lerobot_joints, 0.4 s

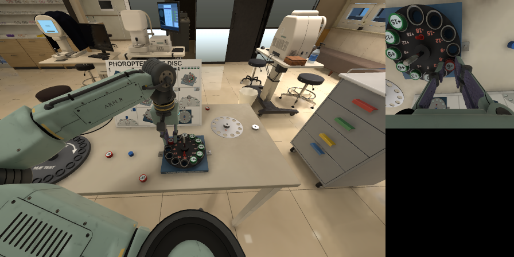R joints -79 108 68 123 -117 -97 -46, 580 76 59, 0 0 -100, 5 100 0, 22. Torso joints 551. Base. Camera 238 -2 435, 72 -2 -69, -3 -100 0
{"j1.pos": -78.7, "j2.pos": 108.3, "j3.pos": 68.5, "j4.pos": 122.8, "j5.pos": -117.1, "j6.pos": -96.9, "j7.pos": -46.2, "grip.pos": 18, "t1.pos": 551.0, "forward.pos": 0.0, "left.pos": 0.0, "turn_left.pos": 0.0}

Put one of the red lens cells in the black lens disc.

{"j1.pos": -78.7, "j2.pos": 108.1, "j3.pos": 68.8, "j4.pos": 123.1, "j5.pos": -116.8, "j6.pos": -96.6, "j7.pos": -46.4, "grip.pos": 10, "t1.pos": 551.0, "forward.pos": -0.1, "left.pos": 0.2, "turn_left.pos": 0.0}
